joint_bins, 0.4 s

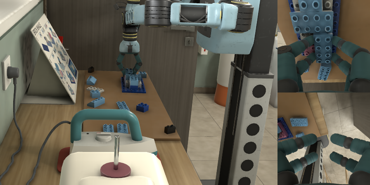R joints 111 75 -100 126 -80 96 -23, 377 -279 188, 0 0 -100, -28 -96 0, 19, tips 19 -18 109, 19 18 109, -19 18 109, -19 -18 109. L joints 91 4 -102 87 -87 78 79, 403 -69 60, -3 0 -100, 100 -8 -3, 25, tips 19 19 130, 19 -22 131, -19 -21 131, -19 20 130. Torso joints 657. Base. Camera 583 1559 506, -13 -94 -31, -99 12 6

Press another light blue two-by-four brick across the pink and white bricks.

127 127 128 126 128 128 127 47 128 128 128 128 128 128 128 128 128 128 128 128 122 126 124 122 124 123 125 22 128 127 126 128 128 128 128 128 128 128 128 128 128 128 128 128
